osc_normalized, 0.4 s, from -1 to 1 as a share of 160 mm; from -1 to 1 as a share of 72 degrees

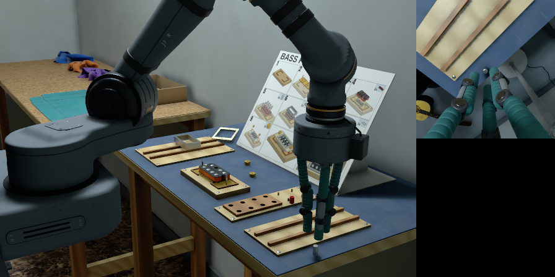R 466 -196 56, 0 1 -100, 100 -4 0, 21. Base. Camera -104 -839 493, 46 83 -31, 88 -48 -1

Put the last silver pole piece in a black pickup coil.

[0.001, 0.003, -0.027, 0.000, 0.000, 0.000, 0.67, 0.000, 0.000, 0.000]
